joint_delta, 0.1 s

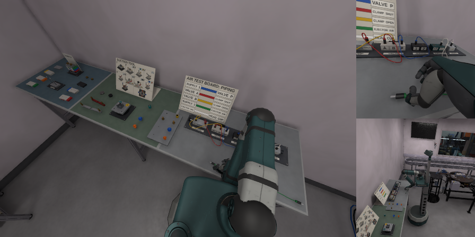R joints 4 81 144 -91 46, 343 13 910, 33 41 -85, 77 -63 0, 13, tips 17 27 107, 17 67 108, 6 43 74. Torso joints 858. Base. Head 18 55. Camera 8 195 1799, 55 18 -82, 31 -95 0

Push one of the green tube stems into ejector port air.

R495525497490493501t500500500i500500500m500500499 B500500500
